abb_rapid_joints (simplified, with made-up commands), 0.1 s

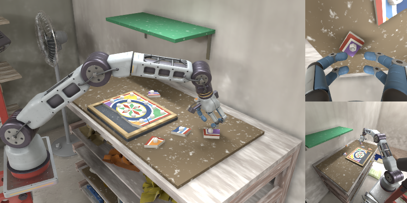R joints 24 47 52 12 64 -125, 1058 -284 72, 35 4 -94, -12 99 0, 35, tips 18 -25 131, 18 25 130, -18 25 130, -18 -25 130. Torso joints 255. Base. Camera 404 -1126 712, 36 81 -47, 91 -41 0
MoveAbsJ [24.3,47.0,51.9,11.7,63.9,-124.8], v10, fine, tool0;
g_MoveTo 34.7;
Set_thumb [18.4,-25.5,130.6];
Set_index [18.4,25.2,130.5];
Set_middle [-18.4,25.1,130.5];
Set_ring [-18.4,-25.3,130.4];
Set_torso [255.2];
Set_base [0.0,0.0,0.0];

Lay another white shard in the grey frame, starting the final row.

MoveAbsJ [24.9,49.1,50.1,13.8,63.5,-129.4], v150, fine, tool0;
g_MoveTo 34.6;
Set_thumb [18.4,-26.2,131.0];
Set_index [18.4,25.1,130.5];
Set_middle [-18.4,25.1,130.4];
Set_ring [-18.4,-25.4,130.3];
Set_base [0.2,0.1,0.0];
